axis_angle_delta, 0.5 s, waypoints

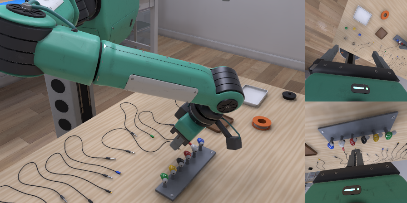R 454 -429 58, -44 16 -88, -34 -94 0, 4. L 501 -11 337, 0 0 -100, 0 -100 0, 110. Camera 572 -994 525, -26 81 -52, 95 31 0

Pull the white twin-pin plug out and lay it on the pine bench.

right position: -1.8 -2.4 -3.3; rotation: -0.34 -0.94 0.00 21.8; gripper: 0.0
left position: 0.0 -0.1 0.0; rotation: -0.32 -0.94 0.08 0.1
